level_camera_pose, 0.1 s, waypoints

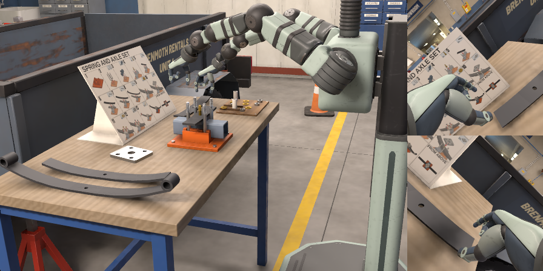R -16 539 2082, -10 98 -14, -93 -4 36, 35, tips 12 7 104, 13 72 105, 5 37 62, -9 34 56. L -106 440 1845, 2 98 17, 93 4 -35, 34, tips 13 -7 105, 13 -72 105, 5 -37 62, -8 -34 56. Base. Camera 1388, -1 34 94, 100 3 0
R496635771490598486407496536035t500500500i500500500m500500500r500500500 L473610711502598517593504465034t500500500i500500500m500500500r500500500 B500500500

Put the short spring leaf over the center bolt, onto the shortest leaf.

R496636771490598485407496536036r500500498 L473628713502598518594504465034m500500501 B500499500
